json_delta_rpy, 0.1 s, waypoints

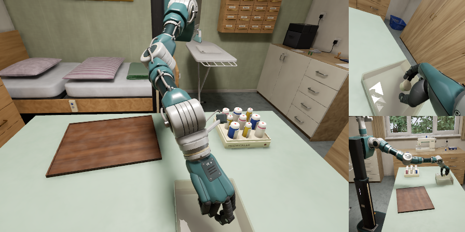R 316 -807 85, -1 0 -100, 77 -63 -1, 40, tips 15 19 124, 24 74 126, 7 75 125, -10 40 66, -21 39 59. Base. Camera 286 -1066 487, -22 81 -54, 96 27 3

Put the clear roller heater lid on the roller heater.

{"arm": {"rotation": {"roll": -0.5, "pitch": 0.0, "yaw": 0.2}, "thumb": {"thumb_x": 0.0, "thumb_y": 1.5, "thumb_z": 0.0}, "index": {"index_x": 0.0, "index_y": -2.0, "index_z": 0.0}, "middle": {"middle_x": 0.0, "middle_y": -1.5, "middle_z": 0.0}, "ring": {"ring_x": 0.0, "ring_y": -0.1, "ring_z": -0.2}, "little": {"little_x": 0.6, "little_y": -0.1, "little_z": -0.9}}, "base": {"forward": -0.8, "left": -0.4, "turn_left": 0.0}}
